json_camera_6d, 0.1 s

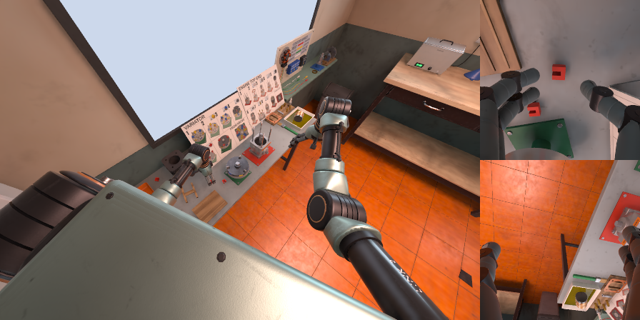R 300 -47 708, 2 48 88, -90 -38 22, 126, tips 0 -75 146, 12 74 147, -12 74 147. L -175 98 886, 0 55 83, -53 -71 47, 43, tips 0 31 145, 12 -29 146, -12 -30 147. Base. Camera 854, 0 -56 -83
{"right": {"position": [0.300, -0.047, 0.708], "rotation": [-0.436, 0.796, -0.420, -0.900, -0.375, 0.223], "gripper": 0.126, "thumb": [0.000, -0.075, 0.146], "index": [0.012, 0.074, 0.147], "middle": [-0.012, 0.074, 0.147]}, "left": {"position": [-0.175, 0.098, 0.886], "rotation": [-0.851, 0.438, -0.289, -0.525, -0.708, 0.472], "gripper": 0.043, "thumb": [0.000, 0.031, 0.145], "index": [0.012, -0.029, 0.146], "middle": [-0.012, -0.030, 0.147]}, "base": [0.000, 0.000, 0.000]}

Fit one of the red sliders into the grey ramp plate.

{"right": {"position": [0.300, -0.047, 0.708], "rotation": [-0.436, 0.796, -0.421, -0.900, -0.375, 0.222], "gripper": 0.126, "thumb": [0.000, -0.075, 0.146], "index": [0.012, 0.074, 0.147], "middle": [-0.012, 0.074, 0.147]}, "left": {"position": [-0.173, 0.109, 0.903], "rotation": [-0.851, 0.436, -0.293, -0.525, -0.703, 0.479], "gripper": 0.035, "thumb": [0.000, 0.026, 0.145], "index": [0.012, -0.026, 0.146], "middle": [-0.012, -0.026, 0.147]}, "base": [0.000, 0.000, 0.000]}
